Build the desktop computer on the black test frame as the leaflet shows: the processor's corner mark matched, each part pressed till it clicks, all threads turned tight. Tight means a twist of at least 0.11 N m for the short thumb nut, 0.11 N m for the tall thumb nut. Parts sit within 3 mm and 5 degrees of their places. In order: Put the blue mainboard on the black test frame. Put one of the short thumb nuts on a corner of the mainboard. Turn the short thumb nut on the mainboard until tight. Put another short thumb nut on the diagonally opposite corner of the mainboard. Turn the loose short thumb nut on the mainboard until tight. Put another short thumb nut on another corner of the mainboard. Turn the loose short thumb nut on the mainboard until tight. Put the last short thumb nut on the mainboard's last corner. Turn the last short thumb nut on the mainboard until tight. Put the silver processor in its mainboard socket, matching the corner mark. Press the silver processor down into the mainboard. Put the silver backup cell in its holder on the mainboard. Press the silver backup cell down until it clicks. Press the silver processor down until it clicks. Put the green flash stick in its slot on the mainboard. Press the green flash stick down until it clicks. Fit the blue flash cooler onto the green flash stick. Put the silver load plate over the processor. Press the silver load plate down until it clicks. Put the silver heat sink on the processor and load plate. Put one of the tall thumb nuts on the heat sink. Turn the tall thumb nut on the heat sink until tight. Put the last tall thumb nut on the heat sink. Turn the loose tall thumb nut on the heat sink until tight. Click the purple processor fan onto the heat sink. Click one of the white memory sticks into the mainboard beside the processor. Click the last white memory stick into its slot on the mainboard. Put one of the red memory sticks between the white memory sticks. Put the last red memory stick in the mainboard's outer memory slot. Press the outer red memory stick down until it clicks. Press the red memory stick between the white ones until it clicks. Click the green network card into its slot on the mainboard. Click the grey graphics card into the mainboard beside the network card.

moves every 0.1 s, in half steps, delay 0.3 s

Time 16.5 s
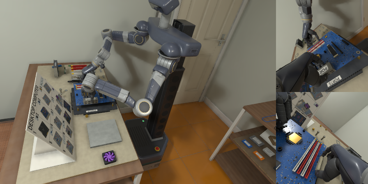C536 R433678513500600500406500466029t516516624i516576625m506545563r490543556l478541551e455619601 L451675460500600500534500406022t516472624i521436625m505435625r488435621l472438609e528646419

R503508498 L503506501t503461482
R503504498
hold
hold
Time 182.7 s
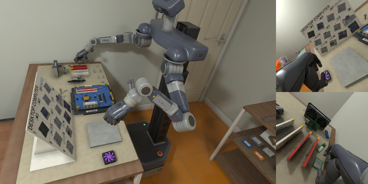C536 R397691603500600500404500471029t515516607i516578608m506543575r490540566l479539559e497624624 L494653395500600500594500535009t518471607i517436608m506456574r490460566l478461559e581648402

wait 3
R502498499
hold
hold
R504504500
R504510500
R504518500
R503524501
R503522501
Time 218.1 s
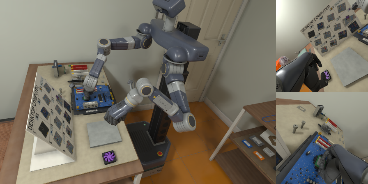C536 R439689479498600501466499594000t517536605i519558606m506544574r490540566l478539560e459612523 L495653395499600500593501535009t518471607i517436608m506456574r490460566l478461559e581648402

Rt504523486i504478488m500500497r500500497l501500497
Rt504520489i504480492m500500497r500500497
Rm500500497r500500497l501500498
R502540496l500500498
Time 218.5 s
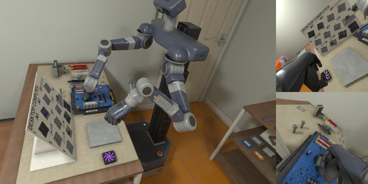C536 R438690479497600501467498594000t517542600i520555601m507544572r490540564l479539557e459613523 L495653396499600500594501535009t518471607i517436608m506456574r490460566l478461559e581648402

R503534498t503513494i502486496m500499500r499500500l500500499
R503528498t501498503i500501503m500500502r500500502l500500502
R502512499t500485506i498513506r500500504
R500492500t499482506i497515506m500500505r500500504l500501504e496486505
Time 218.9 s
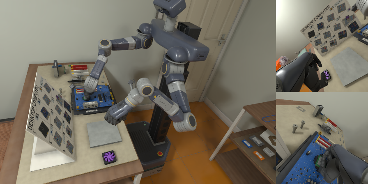C536 R438690479497600501467498594000t518543601i520555602m507544569r491540561l479539555e459613523 L495653395499600500594501535009t518471607i517436608m506456574r490460566l478461559e581648402

R499474503t499481506i496517506r500500502l500500503
R503462505t500485504i497513503r500500502
R506462506t500496500i499502501
R503474505t500501499i500497500
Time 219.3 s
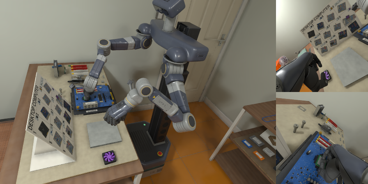C536 R438688478499600500466499594010t517530606i518566607m507543573r490540565l479539558e458611524 L494653395500600500593500535009t518471607i517436608m506456574r490460566l478461559e581648402

hold
hold
R500500500
hold
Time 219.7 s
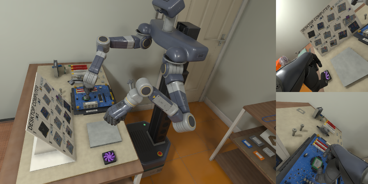C536 R439682479500600500466500594019t517523607i517571608m507543574r490540566l479539559e457608526 L494653395500600500594500535009t518471607i517436608m506456574r490460566l478461559e581648402

hold
hold
hold
hold
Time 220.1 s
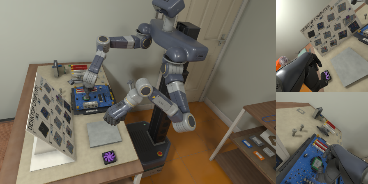C536 R439682478500600500466500594017t517524606i517570608m507543574r490540566l479539559e458608525 L494653395500600500594500535009t518471607i517436608m506456574r490460566l478461559e581648402

Re500512504
Re500524507
R500496504
R500486504
R500470504500498500500
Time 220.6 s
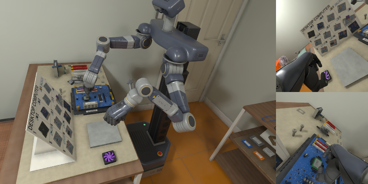C536 R439682478500600500466500594017t517524606i517570608m507543574r490540566l479539559e457610526 L494653395500600500594500535009t518471607i517436608m506456574r490460566l478461559e581648402

R502446515500490500500e489462516
R503432528500480500500e482448539
R501446553500466500500e476448568
R502466573499452498500
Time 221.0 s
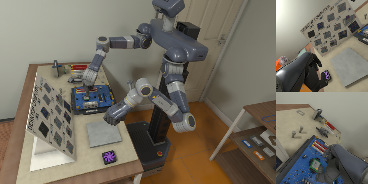C536 R439675480500600500463500593017t517524606i517570608m507543574r490540566l479539559e456606529 L494653395500600500594500535009t518471607i517436608m506456574r490460566l478461559e581648402

R502476585499442498500
R504474588500436500500
R506474592500434500500e503450629
R506476592500434500500e519446636
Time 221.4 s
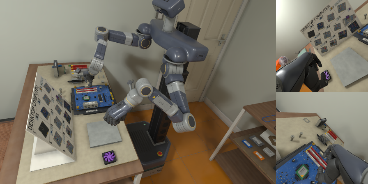C536 R439666494500600499434501575017t517524606i517570608m507543574r490540566l479539559e451596548 L494653395500600500594500535009t518471607i517436608m506456574r490460566l478461559e581648402

R506476592502436499500e534460645
R506476592502436499500e551498663
R506476592500434500500e577534678
R505476593500436500500e606542677
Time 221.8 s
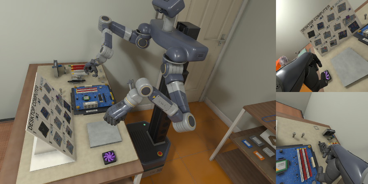C536 R440661514500600500406500534017t517524606i517570608m507543574r490540566l479539559e455586579 L494653395500600500594500535009t518471607i517436608m506456574r490460566l478461559e581648402

R502476590500440500500e629528653
R503478580500444500500e635508615
R502484557500458500500e604500573
R500488535499474503500e567496537
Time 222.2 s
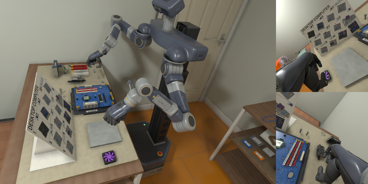C536 R441655533501600500401501486017t517524606i517570608m507543574r490540566l479539559e478592615 L494653395500600500594500535009t518471607i517436608m506456574r490460566l478461559e581648402

R500496516e530498515
R501500506e507502503
hold
hold
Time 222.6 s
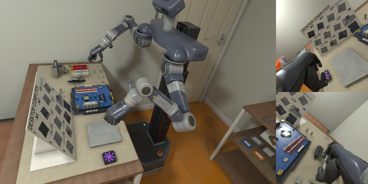C536 R441653542499600499407499464017t517524606i517570608m507543574r490540566l479539559e494592625 L494653395500600500594500535009t518471607i517436608m506456574r490460566l478461559e581648402

hold
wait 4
R503500501
hold
hold
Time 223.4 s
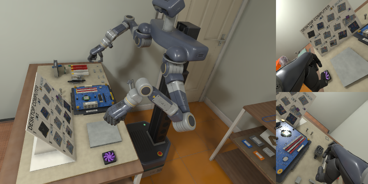C536 R441653542500600500406500465017t517524606i517570608m507543574r490540566l479539559e494592625 L494653395500600500594500535009t518471607i517436608m506456574r490460566l478461559e581648402

R503500498
R509500483
R516498465502500499500
R527498440e432490457
R534498421e415488439
R530498430
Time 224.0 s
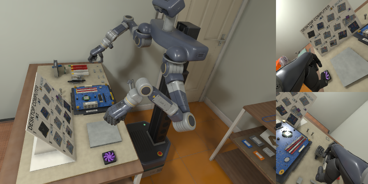C536 R443653538500600500406500465017t517524606i517570608m507543574r490540566l479539559e490592623 L494653395500600500594500535009t518471607i517436608m506456574r490460566l478461559e581648402

R519498454
R511498479
hold
hold
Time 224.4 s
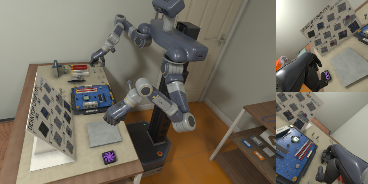C536 R448653523500600500406500465017t517524606i517570608m507543574r490540566l479539559e475591612 L494653395500600500594500535009t518471607i517436608m506456574r490460566l478461559e581648402

hold
hold
hold
hold
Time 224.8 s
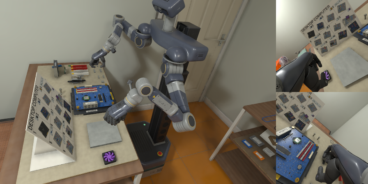C536 R449653523500600500406500465017t517524606i517570608m507543574r490540566l479539559e474591611 L494653395500600500594500535009t518471607i517436608m506456574r490460566l478461559e581648402

R503490501
R500478504
R492468526
R482468548e548520546
R476498568e565546561
R472528578e573544556
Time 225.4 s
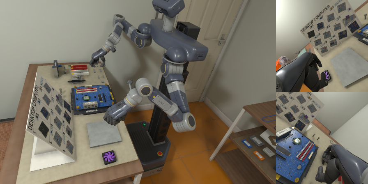C536 R448650524500600500407500465017t517524606i517570608m507543574r490540566l479539559e477589613 L494653395500600500594500535009t518471607i517436608m506456574r490460566l478461559e581648402

R477532563500498500500
R486522539
R493510516500500500500
R500502504
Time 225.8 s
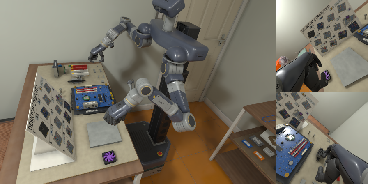C536 R443651538500600500406500465017t517524606i517570608m507543574r490540566l479539559e491598624 L494653396500600500594500535009t518471607i517436608m506456574r490460566l478461559e581648402

hold
hold
hold
hold
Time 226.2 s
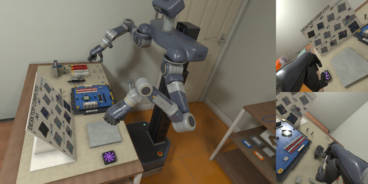C536 R442653542501600500407501464017t517524606i517570608m507543574r490540566l479539559e494599626 L494653395500600500594500535009t518471607i517436608m506456574r490460566l478461559e581648402

hold
R505498490
R511498479
R517500462
R524500446
R527500437e431492455
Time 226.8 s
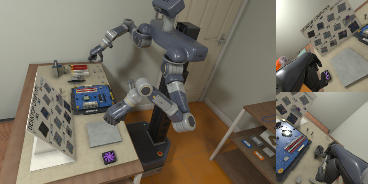C536 R442653540500600500407500464017t517524606i517570608m507543574r490540566l479539559e491599625 L494653395500600500594500535009t518471607i517436608m506456574r490460566l478461559e581648402

R527498440e433490447
R520498455e450492455
R512498474
R507498491
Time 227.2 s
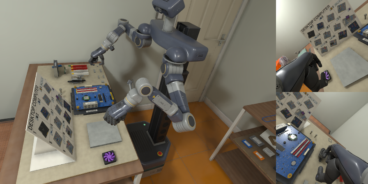C536 R447653528500600500407501464017t517524606i517570608m507543574r490540566l479539559e477598615 L494653395500600500594500535009t518471607i517436608m506456574r490460566l478461559e581648402

hold
R503500501
hold
hold
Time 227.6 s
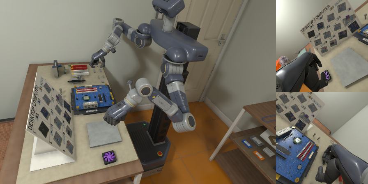C536 R449653523500600500407500464017t517524606i517570608m507543574r490540566l479539559e474597612 L494653395500600500594500535009t518471607i517436608m506456574r490460566l478461559e581648402

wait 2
B500500499
B500500494
B501499487
B502498479
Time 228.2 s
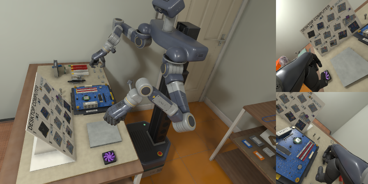C536 R449653523500600500407500464017t517524606i517570608m507543574r490540566l479539559e473597612 L494653395500600500594500535009t518471607i517436608m506456574r490460566l478461559e581648402

B502498472
B502497466
B503497460
B504497454
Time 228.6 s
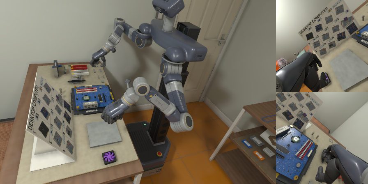C536 R449653528500600500405500469017t517524606i517570608m507543574r490540566l479539559e479597617 L487653399500600500595500531009t518471607i517436608m506456574r490460566l478461559e573648401

B504496448
B504495443
B504495438
B505495434
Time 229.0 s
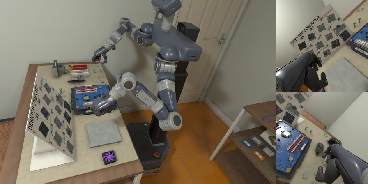C536 R449653544500600500402500481017t517524606i517570608m507543574r490540566l479539559e492597629 L471653411500600500598500518009t518471607i517436608m506456574r490460566l478461559e555648402

B505494430
B505494426
B505494423
B505494421
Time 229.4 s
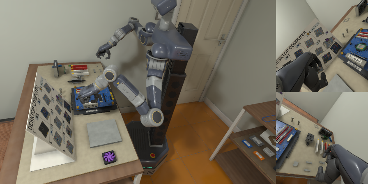C536 R455653567500600500400500501017t517524606i517570608m507543574r490540566l479539559e513597643 L450653432500600500600500499009t518471607i517436608m506456574r490460566l478461559e530648408

B506493419
B506493418
B506494418
B505494418
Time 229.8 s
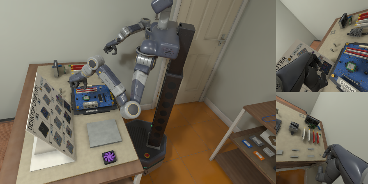C536 R467653593500600500403501525017t517524606i517570608m507543574r490540566l479539559e542597653 L430653463500600500597500475009t518471607i517436608m506456574r490460566l478461559e501648421

B505493418
B506493419
B506494421
B505494423
